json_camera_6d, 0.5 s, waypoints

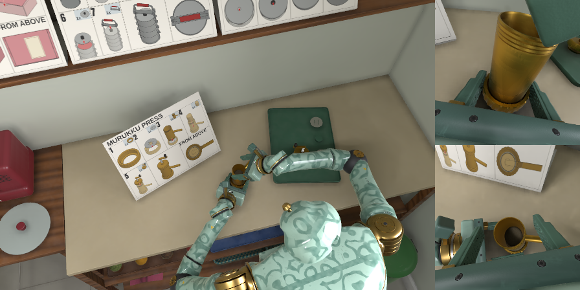R 86 88 1496, -64 11 76, 40 -80 45, 80. L 88 142 1591, 36 -57 74, 93 30 -22, 67. Base. Camera 1467, -3 -50 -86
{"right": {"position": [0.086, 0.088, 1.496], "rotation": [-0.662, -0.589, -0.464, 0.396, -0.800, 0.451], "gripper": 0.080}, "left": {"position": [0.088, 0.142, 1.591], "rotation": [0.100, -0.766, -0.635, 0.927, 0.303, -0.221], "gripper": 0.067}, "base": [0.000, 0.000, 0.000]}

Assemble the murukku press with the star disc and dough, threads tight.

{"right": {"position": [0.087, 0.085, 1.491], "rotation": [-0.665, -0.589, -0.460, 0.396, -0.800, 0.451], "gripper": 0.094}, "left": {"position": [0.088, 0.142, 1.590], "rotation": [0.103, -0.766, -0.635, 0.927, 0.305, -0.218], "gripper": 0.056}, "base": [0.000, 0.000, 0.000]}
